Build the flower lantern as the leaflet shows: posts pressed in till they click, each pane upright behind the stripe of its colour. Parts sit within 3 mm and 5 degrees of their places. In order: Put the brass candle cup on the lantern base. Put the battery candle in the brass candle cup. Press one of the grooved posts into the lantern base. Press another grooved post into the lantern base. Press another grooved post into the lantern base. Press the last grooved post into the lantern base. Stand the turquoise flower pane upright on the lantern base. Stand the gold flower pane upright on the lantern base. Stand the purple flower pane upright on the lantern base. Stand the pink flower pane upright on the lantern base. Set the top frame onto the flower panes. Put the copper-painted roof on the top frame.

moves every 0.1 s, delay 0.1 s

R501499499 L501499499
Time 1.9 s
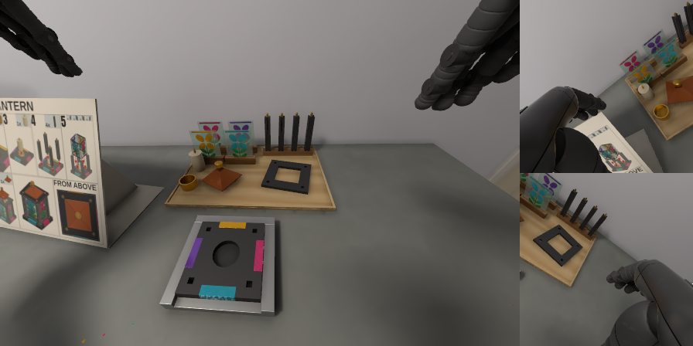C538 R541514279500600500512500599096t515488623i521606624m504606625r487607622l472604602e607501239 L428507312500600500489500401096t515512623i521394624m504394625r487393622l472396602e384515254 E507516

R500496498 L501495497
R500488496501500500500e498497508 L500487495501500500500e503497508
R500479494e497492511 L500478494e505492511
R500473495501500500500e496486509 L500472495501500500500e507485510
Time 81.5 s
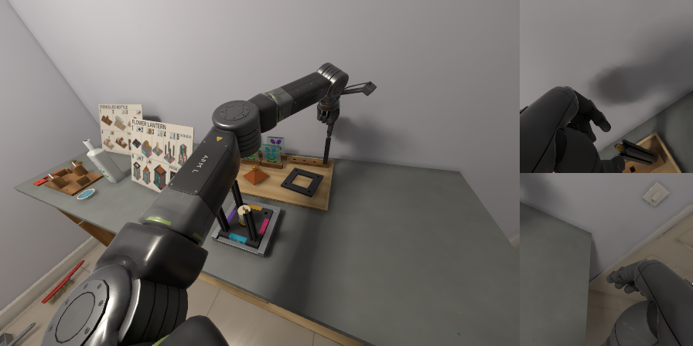C538 R583524267500600500569500572096t515488623i521606624m504606625r487607622l472604602e610518199 L559581406500600500462500407020t515478625i515429626m506457574r490459566l479461559e485540338 E544531

L499525499e498509502
L499519499
L499509499
hold
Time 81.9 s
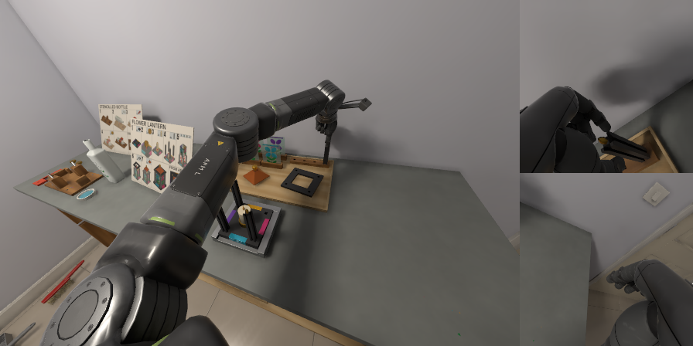C538 R584524267500600500569500572096t515488623i521606624m504606625r487607622l472604602e610518199 L559592406499600500462500407020t515478625i515429626m506457574r490459566l479461559e483544339 E544531

hold
L500499498
hold
Lt500494500i500506500
hold
Li500506500
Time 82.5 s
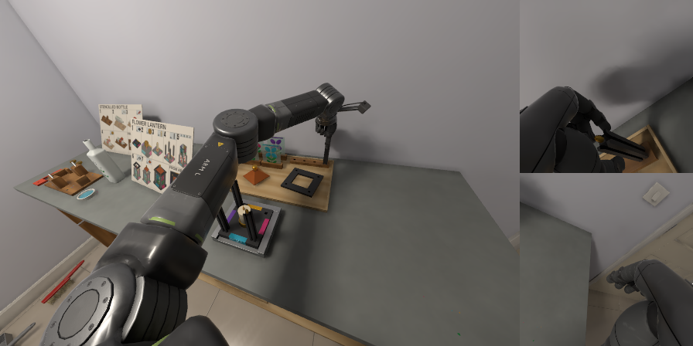C538 R584524267500600500569500572096t515488623i521606624m504606625r487607622l472604602e610518199 L559593406500600500463500407018t515477625i515430626m506457574r490459566l479461559e483544339 E544531

Lt500495500i500506500
Lt499495500i500506500
Li500506500
Lt500495500i501507500
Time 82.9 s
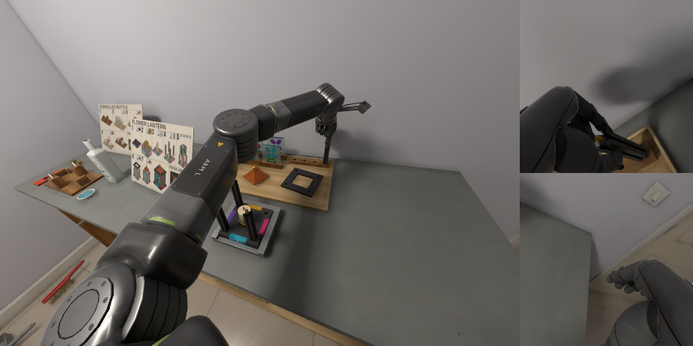C538 R584524267500600500569500572096t515488623i521606624m504606625r487607622l472604602e610518199 L559593406500600500463500407009t515471625i515437626m506457574r490459566l479461559e483544339 E544531

Lt501495498i501506498
Lt501488496i502512495m500500497r500500498l500500498
Lt502480493i503518492r500500497
Lt502479493i503519492m500500497l501500497
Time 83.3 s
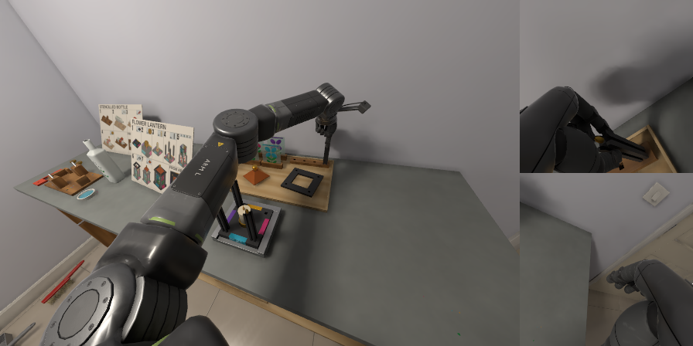C538 R584524267500600500569500572096t515488623i521606624m504606625r487607622l472604602e610518199 L559593406500600500462500407005t515469624i516441626m506456574r490459565l478461559e483544339 E544531

L499497499m500500497r500500497
L499492499m500500497r500500497l501499498
L499484499m500500497l501499498
L499476498m500500497r500500497l500500498
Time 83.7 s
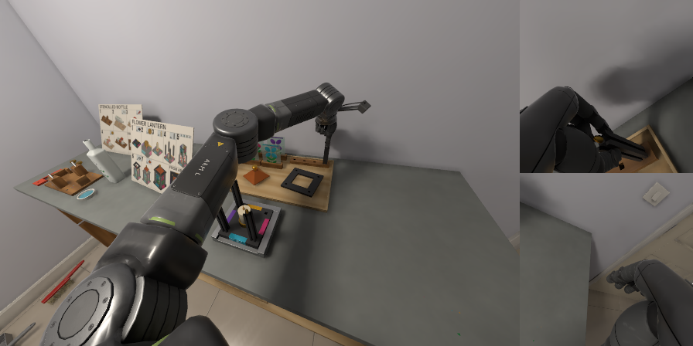C538 R583524267500600500569500572096t515488623i521606624m504606625r487607622l472604602e610518199 L559592406500600500463500407004t515468624i516441625m507456570r490459561l479460556e483544339 E544531

L498470496500502500500m500500497l500500498
L490472489500508500500
L477480478500515500500m500500497r500499498l500499498
L466488469500521500500e437494510
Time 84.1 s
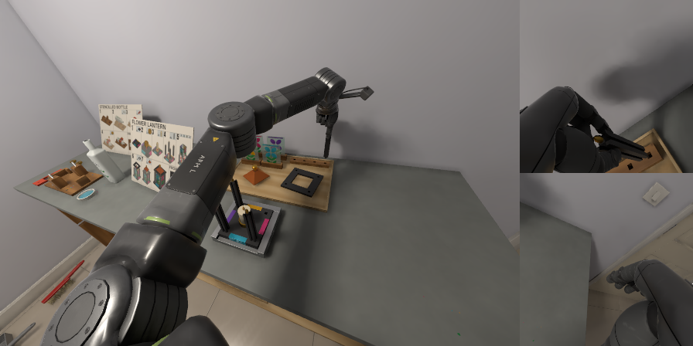C538 R583524267500600500569500572096t515488623i521606624m504606625r487607622l472604602e609518199 L558582404500600500458500409004t515468624i516441625m507456566r490460559l479460553e480539339 E544531

L462493464500525500500e435497506
L461496462500526500500m500499498r499499499l500499499
L461498461499527500500
L461499460499527500500
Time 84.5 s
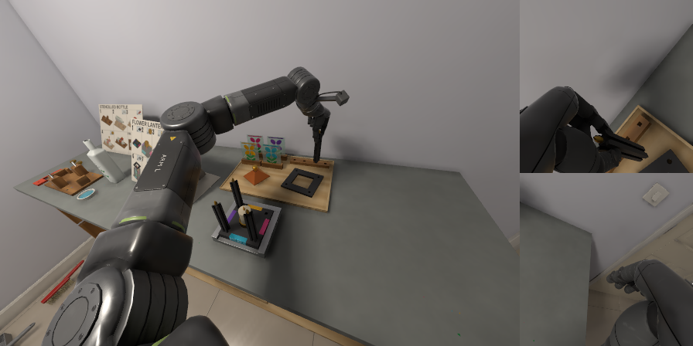C538 R584524267500600500569500572096t515488623i521606624m504606625r487607622l472604602e610518199 L544579391500600501431501427004t515468624i516441625m507456564r490459557l478459552e454538342 E544531

L461500460499527500500r500499499
L460500460499527500500
L460500460499527501500
L461500460499527501500e460511486
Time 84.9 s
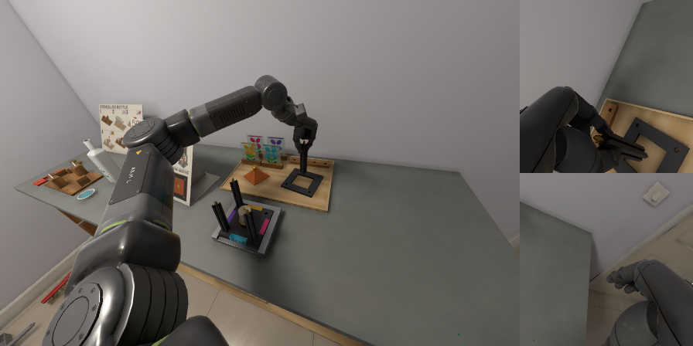C538 R584524267500600500569500572096t515488623i521606624m504606625r487607622l472604602e610518199 L528579375500600501409501458005t515468624i516441625m507455563r490457556l478458551e433544339 E544531

L461501460499527500500e463510485
L461502461499527500500e466511483
L461503461499526501500
L462504461499526501500
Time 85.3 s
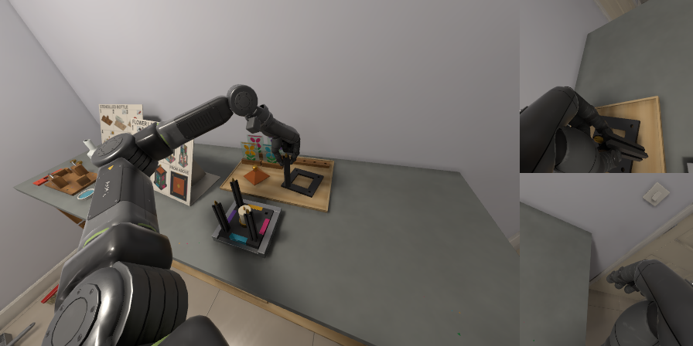C538 R584524267500600500569500572096t515488623i521606624m504606625r487607622l472604602e610518199 L511580359500600501400501495005t515468624i516441625m507455563r490457556l478458551e417549333 E544531

L463506462499526501500
L469508468499523500500
L478510477499517500500
L488509487499510501500
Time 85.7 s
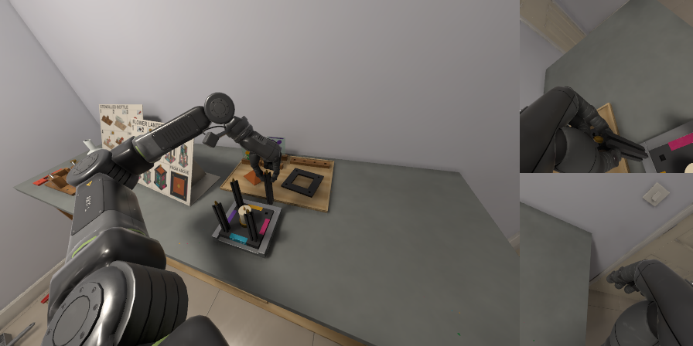C538 R584524267500600500569500572096t515488623i521606624m504606625r487607622l472604602e611518199 L497582345501600501405500530005t515468624i516441625m507455563r490457556l478458551e406554326 E544531

L495505494499505501500
hold
hold
hold
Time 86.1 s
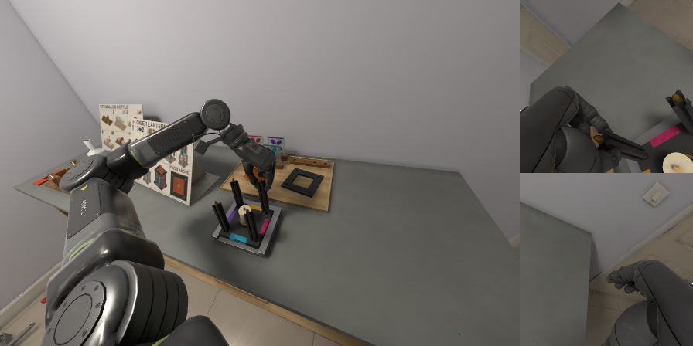C538 R584524267500600500569500572096t515488623i521606624m504606625r487607622l472604602e610518199 L494585341500600500408500539005t515468624i516441625m507455563r490457556l478458551e404555324 E544531

L501499499
L502501499500498501500
L502503499
L501504499501499501500
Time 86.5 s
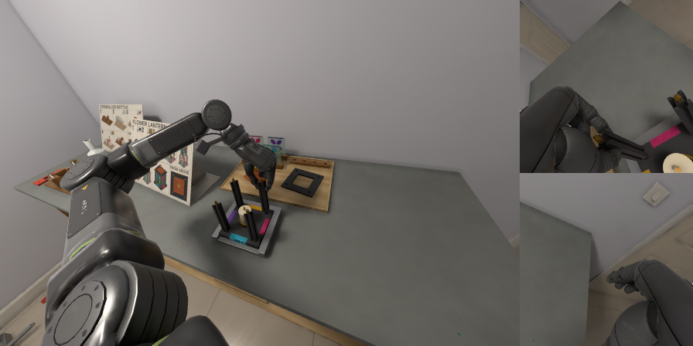C538 R584524267500600500569500572096t515488623i521606624m504606625r487607622l472604602e611518199 L494586342499600500407499537005t515468624i516441625m507455563r490457556l478458551e405555324 E544531

L501504499t503480493
L500504498
L500504498
L500504499
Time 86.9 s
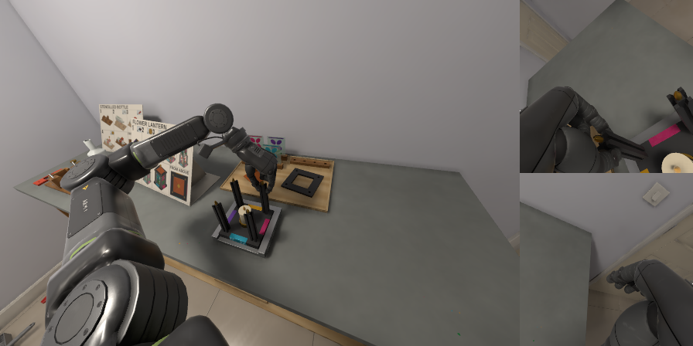C538 R584524267500600500569500572096t515488623i521606624m504606625r487607622l472604602e610518199 L494588342499600501407499537004t515468624i516441625m507455563r490457556l478458551e404555324 E544531

L500503499
hold
hold
hold
L500501499
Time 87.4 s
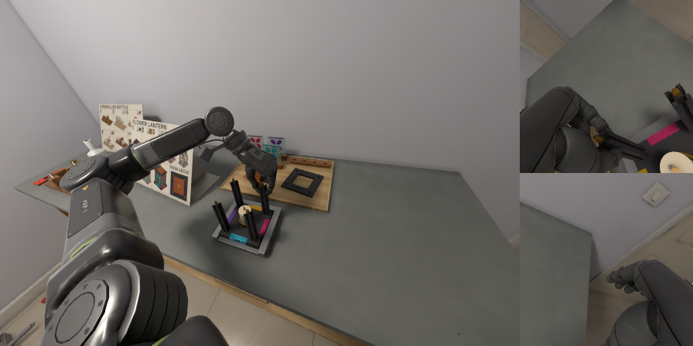C538 R584524267500600500569500572096t515488623i521606624m504606625r487607622l472604602e610518199 L494590342499600501407498537004t515468624i516441625m507455563r490457556l478458551e404555324 E544531

L500503499500501500500
L500505499
L500507499
L500509499
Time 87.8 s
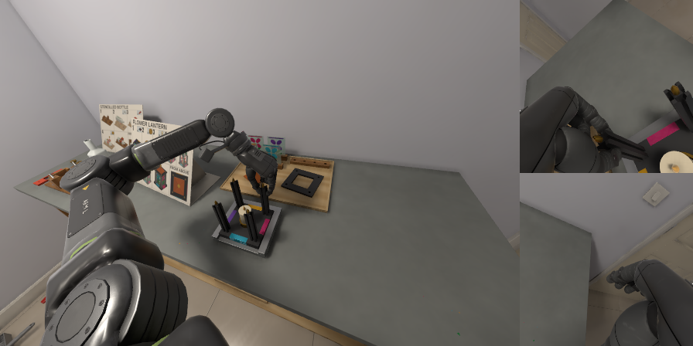C538 R584524267500600500569500572096t515488623i521606624m504606625r487607622l472604602e611518200 L495591342499600501407499538004t515467624i516441625m507455563r490457556l478458551e404555324 E544531

L499510499
L499509499
hold
L500501499
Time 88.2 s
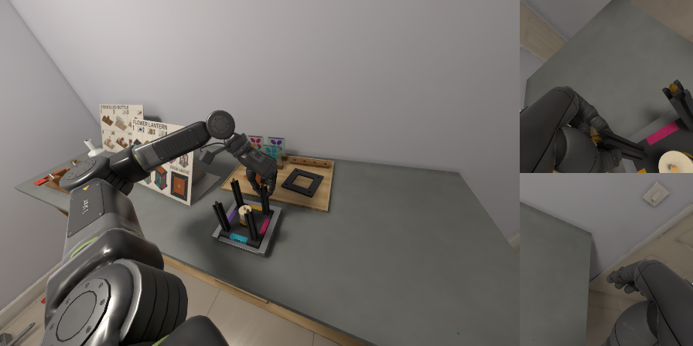C538 R584524267500600500569500572096t515488623i521606624m504606625r487607622l472604602e611519200 L495592342499600501407499538004t516468624i516442625m507455563r490457556l478458551e404556324 E544531

L500496499
L500496499
L500496499
hold
